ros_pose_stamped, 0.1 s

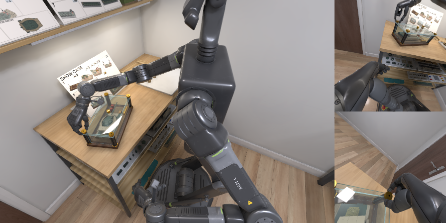R 548 74 128, 3 3 -100, 31 95 4, 10, tips 13 29 125, 17 64 125, 6 45 69, -10 42 62, -21 41 56. L 154 259 54, -21 -73 -66, -97 9 21, 96, tips 15 12 123, 21 -106 124, 4 -106 125, -13 -107 122, -28 -104 102. Base. Camera 43 551 804, 10 -71 -70, -99 -15 1
right_pose: {position: {x: 0.5477, y: 0.0739, z: 0.1276}, orientation: {x: 0.159, y: 0.987, z: 0.019, w: 0.012}}
right_gripper: {position: 0.0102}
right_thumb: {thumb_x: 0.0135, thumb_y: 0.0290, thumb_z: 0.1248}
right_index: {index_x: 0.0172, index_y: 0.0639, index_z: 0.1254}
right_middle: {middle_x: 0.0064, middle_y: 0.0445, middle_z: 0.0695}
right_ring: {ring_x: -0.0103, ring_y: 0.0418, ring_z: 0.0617}
right_little: {little_x: -0.0214, little_y: 0.0409, little_z: 0.0563}
left_pose: {position: {x: 0.1538, y: 0.2594, z: 0.0539}, orientation: {x: 0.644, y: -0.643, z: 0.200, w: 0.364}}
left_gripper: {position: 0.0960}
left_thumb: {thumb_x: 0.0151, thumb_y: 0.0120, thumb_z: 0.1231}
left_index: {index_x: 0.0211, index_y: -0.1057, index_z: 0.1242}
left_middle: {middle_x: 0.0040, middle_y: -0.1062, middle_z: 0.1253}
left_ring: {ring_x: -0.0125, ring_y: -0.1069, ring_z: 0.1215}
left_little: {little_x: -0.0281, little_y: -0.1044, little_z: 0.1022}
base: {forward: 0.0000, left: 0.0000, turn_left: 0.000}

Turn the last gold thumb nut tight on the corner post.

right_pose: {position: {x: 0.5474, y: 0.0741, z: 0.1279}, orientation: {x: 0.159, y: 0.987, z: 0.020, w: 0.012}}
right_gripper: {position: 0.0000}
right_thumb: {thumb_x: 0.0169, thumb_y: 0.0286, thumb_z: 0.1243}
right_index: {index_x: 0.0149, index_y: 0.0658, index_z: 0.1254}
right_ring: {ring_x: -0.0103, ring_y: 0.0418, ring_z: 0.0616}
right_little: {little_x: -0.0217, little_y: 0.0410, little_z: 0.0556}
left_pose: {position: {x: 0.1537, y: 0.2594, z: 0.0539}, orientation: {x: 0.644, y: -0.643, z: 0.200, w: 0.363}}
base: {forward: 0.0000, left: 0.0002, turn_left: 0.000}
